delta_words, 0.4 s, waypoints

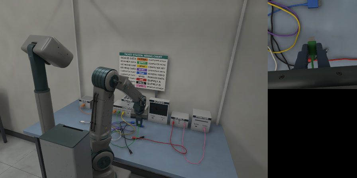R 56 608 990, 4 96 28, 99 0 -14, 16. Base. Camera 701, 1 33 94, 100 -3 0

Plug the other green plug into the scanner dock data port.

R left 151 down 4 away 64 tipnear 8 cw 4 tipleft 1 close 16 B500500500
